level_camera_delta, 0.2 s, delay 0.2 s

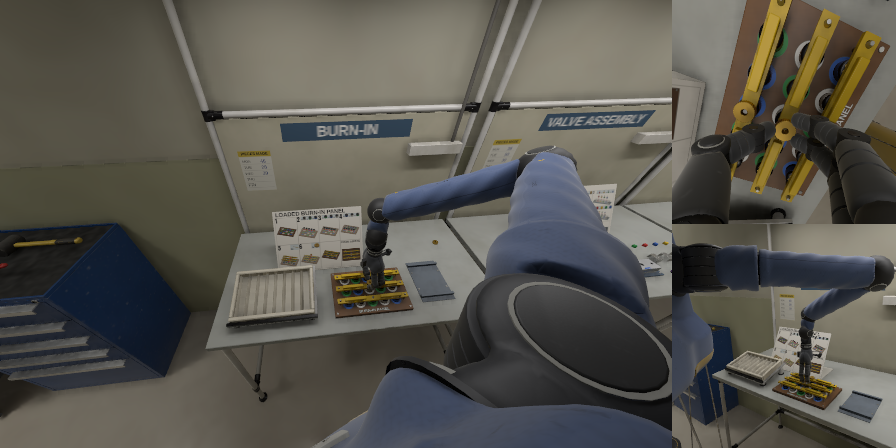R 145 810 585, 1 100 -2, 41 -2 -91, 19, tips 0 -22 176, 15 19 177, -15 19 178. Base. Camera 889, 0 64 77, 100 0 0

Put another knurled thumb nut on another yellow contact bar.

R501505500500500500485t500508498i500495498m500493497 B500500500
